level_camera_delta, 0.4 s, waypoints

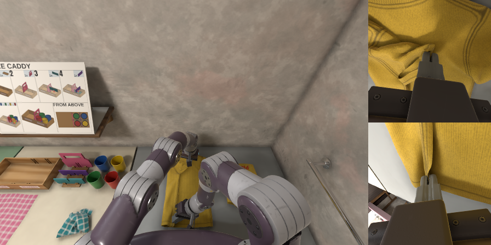R -42 858 232, -56 82 -11, 82 57 -2, 2. L 31 846 528, 0 100 1, 97 0 -25, 2. Base. Camera 1666, 0 70 72, 100 0 0

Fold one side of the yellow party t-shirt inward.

R500500500500500500501 L506504489500515500499 B500500500
